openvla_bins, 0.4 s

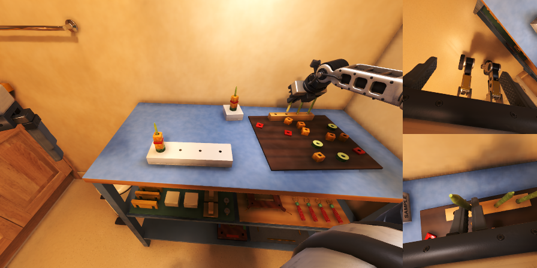R 391 -148 677, -1 20 98, 100 -2 2, 8. L -310 51 255, 0 76 65, 90 -29 34, 110. Camera 1259, 0 -76 -65

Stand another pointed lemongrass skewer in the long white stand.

70 135 92 128 129 129 16 128 128 128 128 128 128 255
